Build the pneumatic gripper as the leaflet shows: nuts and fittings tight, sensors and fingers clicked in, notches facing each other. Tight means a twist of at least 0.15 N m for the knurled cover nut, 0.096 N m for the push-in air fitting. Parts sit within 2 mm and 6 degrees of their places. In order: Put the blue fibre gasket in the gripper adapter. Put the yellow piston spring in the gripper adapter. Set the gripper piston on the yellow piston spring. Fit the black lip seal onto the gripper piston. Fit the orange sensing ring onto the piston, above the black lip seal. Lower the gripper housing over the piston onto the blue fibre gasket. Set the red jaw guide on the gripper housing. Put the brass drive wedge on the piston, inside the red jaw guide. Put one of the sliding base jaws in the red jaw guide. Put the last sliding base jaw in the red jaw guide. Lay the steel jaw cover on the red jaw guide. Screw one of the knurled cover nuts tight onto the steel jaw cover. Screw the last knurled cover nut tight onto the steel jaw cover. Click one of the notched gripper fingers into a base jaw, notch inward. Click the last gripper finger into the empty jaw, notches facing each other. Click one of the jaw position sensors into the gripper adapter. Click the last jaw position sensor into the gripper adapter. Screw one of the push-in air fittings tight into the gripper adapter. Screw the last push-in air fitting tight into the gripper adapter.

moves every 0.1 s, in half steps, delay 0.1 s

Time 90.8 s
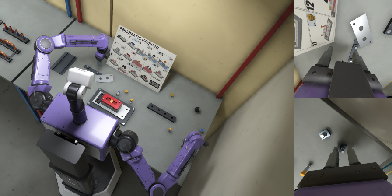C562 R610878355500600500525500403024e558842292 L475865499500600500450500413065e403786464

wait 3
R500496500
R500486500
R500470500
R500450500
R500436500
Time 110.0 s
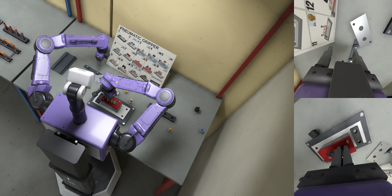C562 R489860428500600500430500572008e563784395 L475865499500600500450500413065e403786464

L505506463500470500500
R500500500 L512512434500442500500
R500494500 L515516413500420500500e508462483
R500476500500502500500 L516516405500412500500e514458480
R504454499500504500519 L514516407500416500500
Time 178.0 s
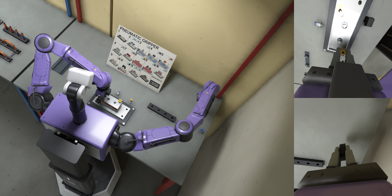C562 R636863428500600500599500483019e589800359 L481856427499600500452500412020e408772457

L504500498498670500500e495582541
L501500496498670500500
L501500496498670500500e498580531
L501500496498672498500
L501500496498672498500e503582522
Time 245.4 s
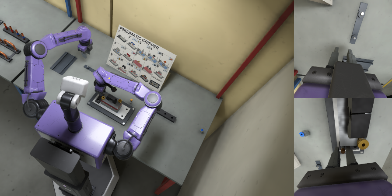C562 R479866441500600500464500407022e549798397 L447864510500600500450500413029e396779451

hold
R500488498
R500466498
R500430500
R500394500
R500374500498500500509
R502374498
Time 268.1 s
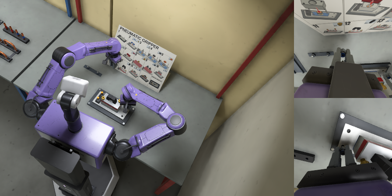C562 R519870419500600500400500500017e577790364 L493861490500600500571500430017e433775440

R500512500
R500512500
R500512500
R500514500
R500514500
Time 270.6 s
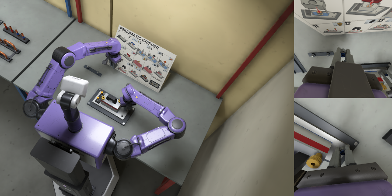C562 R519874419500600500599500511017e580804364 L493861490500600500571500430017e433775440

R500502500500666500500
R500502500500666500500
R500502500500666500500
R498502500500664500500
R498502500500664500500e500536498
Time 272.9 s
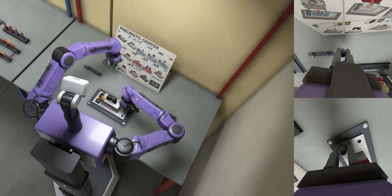C562 R519874419500600500435500424029e581818363 L493861490500600500571500430017e433775440

R500498500500336500500
R500498500500334500500
R500498500500334500500
R500500500500334500500e497474504
R500500500500334500500
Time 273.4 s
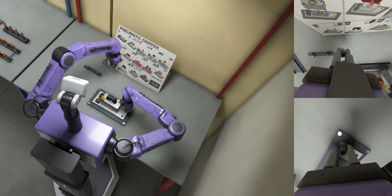C562 R519874419500600500533500406029e581811363 L493861490500600500571500430017e433775440

R500500500500334500500
R500498498500334500500
R500500500500334500500
R500500498500334500500
R500500500500334500500
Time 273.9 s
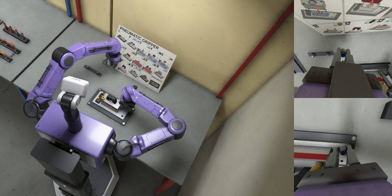C562 R519874419500600500599500486029e580806364 L493861490500600500571500430017e433776440

R500500500500334500500e500478500
R500500500500334500500
R500500500500332500500
R500500500500332500500
R500498500500334500500
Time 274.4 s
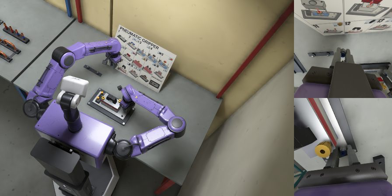C562 R519874419500600500559500581029e580801364 L493861490500600500571500430017e433775440

R500498500500334500500
R500498500500334500500e494476501
R500500500500334500500
R500500500500334500500
R500500500500350500500
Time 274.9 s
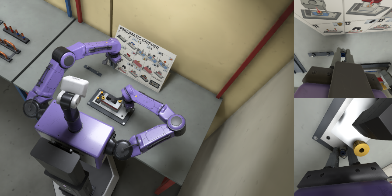C562 R519874419500600500455500589029e578796365 L493861490500600500571500430017e433775440

R500500500500430500500
R500500500500524500471e502508500
R500500500500602500500
R500500500500644500500
R500500500500660500500
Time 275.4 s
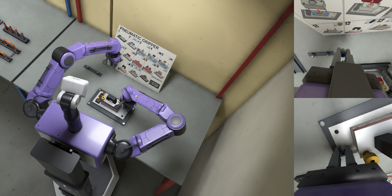C562 R519874419500600500426500568019e578795365 L493861489500600500571500430017e433775440

R500500500500664500500
R500500500500666500500e508528497
R500500500500666500500
R500500500500666500500
R500500500500666500500
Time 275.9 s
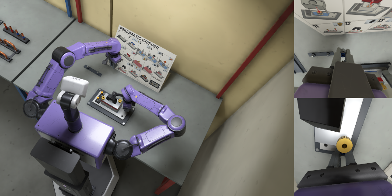C562 R519874419500600500523500597018e579799365 L493861490500600500571500430017e433775440

R500500500500668500500
R500500500500668500500
R500500500500668500500e504532498
R500500500500666500500
R500500500500666500500
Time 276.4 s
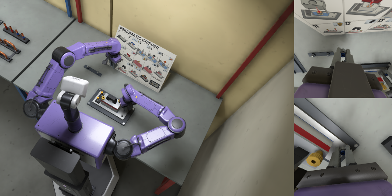C562 R519874419500600500597500524018e580804364 L493861490500600500571500430017e433775440

R500500500500666500500
R500500500500666500500
R500500500500666500500
R500500500502666500500e503536496 Le500498500
R498500500502666500500
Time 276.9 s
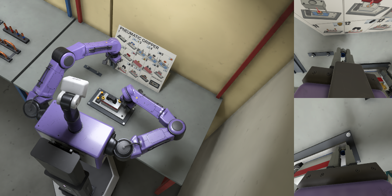C562 R519874419500600499567500425018e581809363 L493861490500600500571500430017e433776440

R498500500500668500500
R498500500500668502500
R500500500500666502500
R500500500500658500500
R500500500500618500500
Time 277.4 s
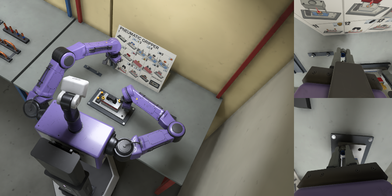C562 R519874419500600500464500407018e581816363 L493861489500600500571500430017e433775440

R500500500500572500500
hold
hold
hold
hold
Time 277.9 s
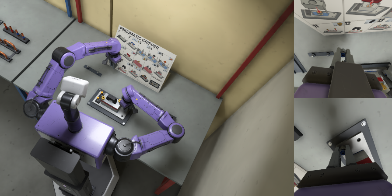C562 R519874419500600500423500437018e581818362 L493861489500600500571500430017e433775440

R500500500500452500511
R500500500500402500500
R500500500500360500500
R500500500500344500500e500476502
R498500498500338500500
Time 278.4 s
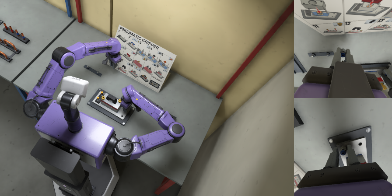C562 R519874419500600500450500413029e581816363 L493861490500600500571500430017e433775440

R498500498500334500500
R500500500500334500500
R500500500500334500500
R500498500500334500500
R500498500500334500500
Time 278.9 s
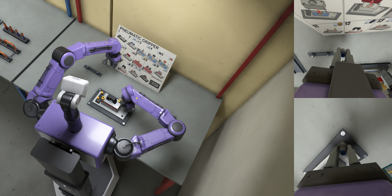C562 R519874419500600500553500415029e581811363 L493861490500600500571500430017e433775440

R500498500502334500500
R500500500502334500500e496474502
R500500500500334500500
R500500500500334500500
R500498500500334500500
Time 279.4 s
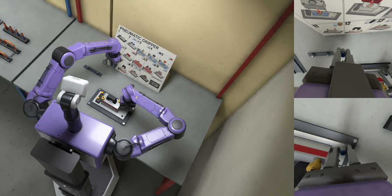C562 R519874419500600500600500507029e580805364 L493861490500600500571500430017e433775440

R500498500500334500500
R500500500500332500500e494476503
R500500500500332500500
R500500500500334500500
R500500500500334500500
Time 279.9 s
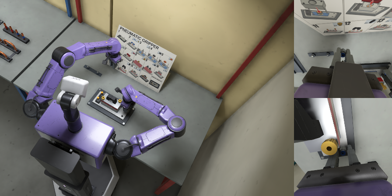C562 R519874419500600500539500592029e579800364 L493861490500600500571500430017e433775440

R500500498500334500500
R500498500500334500500e496480501
R500498500500334500500
R500500500500350500500
R500500500500430500500
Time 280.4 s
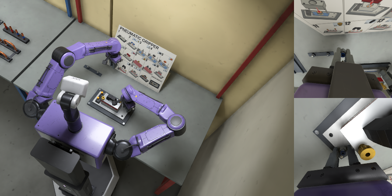C562 R519874419500600500437500578029e578795365 L493861490500600500571500430017e433775440

R500500500500524500471
R500500500500602500500
R500500500500644500500e506524499
R500500500500660500500
R500500500500664500500
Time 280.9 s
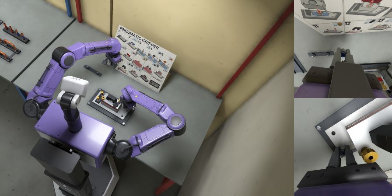C562 R519874419500600500441500581019e578795365 L493861489500600500571500430017e433775440

R500500500500666500500
R500500500500666500500
R500500500500666500500
R500500500500666500500e504530499
R500500500500666500500
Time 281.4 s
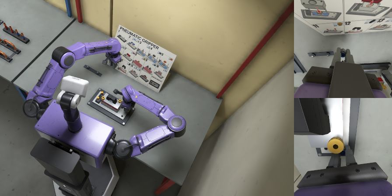C562 R519874419500600500544500590019e579800364 L493861490500600500571500430017e433775440

R500500500500668500500
R500500500500668502500
R500500500500666502500
R500500500500666500500
R500500500500666500500e505534495
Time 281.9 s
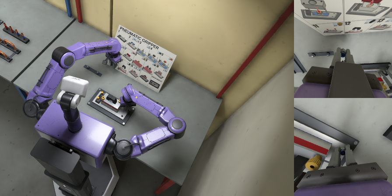C562 R519874419500600500600500503019e580805364 L493861490500600500571500430017e433775440

R500500500500666500500
R500500500500666500500
R500500500500668502500
R500500500500668500500
R500500500500668500500
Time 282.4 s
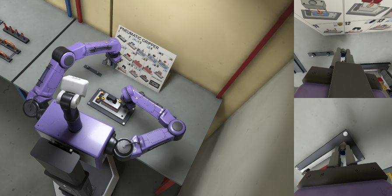C562 R519874419500600500549500413019e581811363 L493861490500600500571500430017e433775440

R500500500500666500500
R500500500500666500500
R500500500500658500500
R500500500500618500500
R500500500502570500500
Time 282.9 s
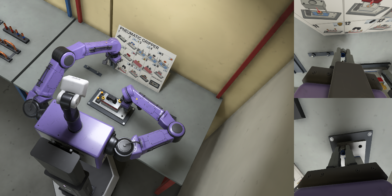C562 R519874419500600500446500416019e581816363 L493861490500600500571500430017e433775440

R500500500502532500500
hold
hold
hold
R500500500500500500500
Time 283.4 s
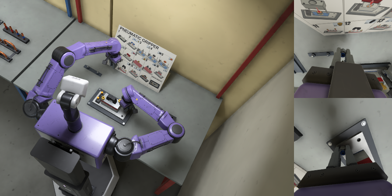C562 R519874419500600500422500437019e581818362 L493861490500600500571500430017e433775440

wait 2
R500500500500452500510e498500502
R500500500500402500500
R500500500500360500500
R500500500500344500500
R500500500500338500500
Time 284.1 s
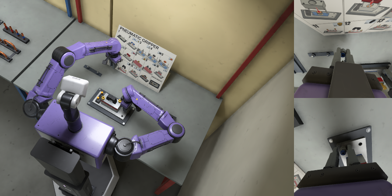C562 R519875419499600500450500413029e581817362 L493861490500600500571500430017e433775440

R498500498500336500500
R500498498502334500500
R500498500502334500500
R500498500502334500500
R500500500500334500500e497474504
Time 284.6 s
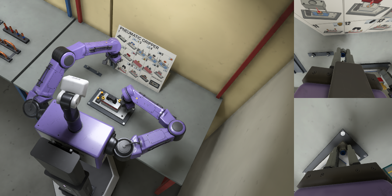C562 R519874419500600500553500415029e581810363 L493861490500600500571500430017e433775440

R500500500500334500500
R500500500500334500500
R500498500500332500500
R500500500500332500500
R500500500500334500500
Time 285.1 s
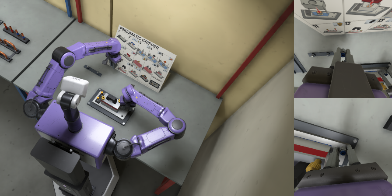C562 R519875419500600500600500507029e580805364 L493861490500600500571500430017e433775440

R500500500500334500500e496478502
R500498500500334500500
R500500500500334500500
R500498500500334500500
R500500500500334500500
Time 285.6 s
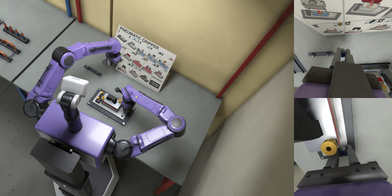C562 R519874419500600500539500592029e579800365 L493861490500600500571500430017e433775440

R500500500500334500500
R500500500500334500500
R500500498500334500500e496482501
R500498500500348500500
R500498500500430500500
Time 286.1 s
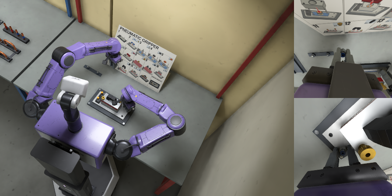C562 R519875419500600500437500578029e578795365 L493861490500600500571500430017e433775440

R500500500500524500471
R500500500500604500500
R500500500500644500500
R500500500500660500500e508528497
R500500500500664500500
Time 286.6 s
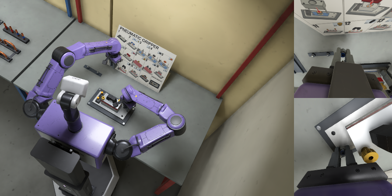C562 R519874419500600500441500581019e578795365 L493861490500600500571500430017e433775440

R500500500500666500500
R498500500500666500500
R498500500500666500500
R498500500500666500500
R498500500500666500500
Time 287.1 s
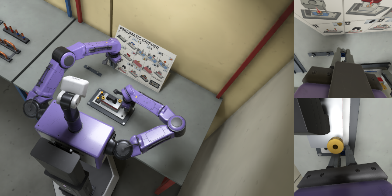C562 R519874419500600500544500590019e579800365 L493861489500600500571500430017e433775440

R498500500500666500500e507532495
R498500500500666500500
R500500500500668500500
R500500500500668500500
R500500500500668500500
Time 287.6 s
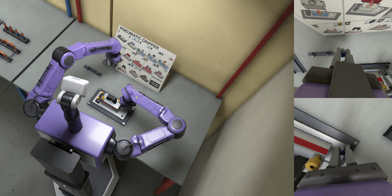C562 R519874419500600500600500503019e580805364 L493861490500600500571500430017e433775440

R500500500500666500500
R500500500500666500500
R500500500500666500500
R500500500500666500500e501536496 Le498500500
R500500500500666500500
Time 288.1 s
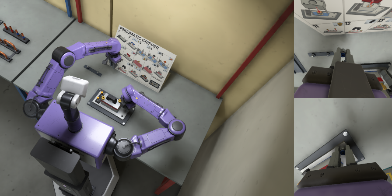C562 R519875419500600500549500413019e581810363 L493861490500600500571500430017e433775440

R500500500500666500500
R500500500500668500500
R500500500500660500500
R500500500500618500500
R500500500500570500500
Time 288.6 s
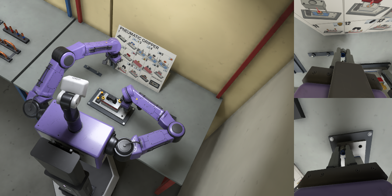C562 R519875419500600500445500416019e581817363 L493861490500600500571500430017e433775440

hold
hold
hold
hold
R500500500500452500510
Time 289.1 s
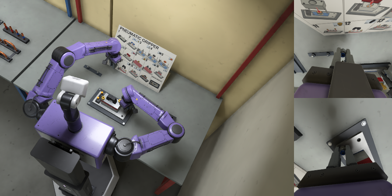C562 R519875419500600500423500437019e581818362 L493861490500600500571500430017e433775440

R500500500500404500500
R500500500502362500500
R500500498502344500500
R500500498500338500500e499474504
R500500498500334500500
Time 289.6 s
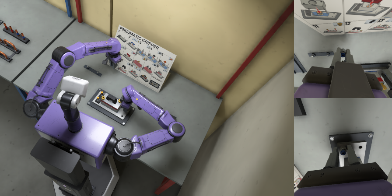C562 R519875419500600500469500405029e581815363 L493861490500600500571500430017e433775440

R500500500500334500500
R500500500500334500500
R500500500500334500500
R500498500500334500500
R500498500502334500500
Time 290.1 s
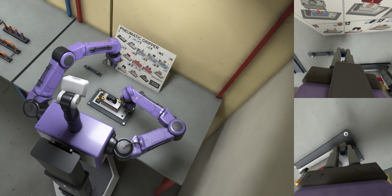C562 R519875419500600500570500428029e581809363 L493861490500600500571500430017e433775440

R500498500502334500500e496474502
R500500500500334500500
R500500500500334500500
R500500500500334500500
R500498500500334500500
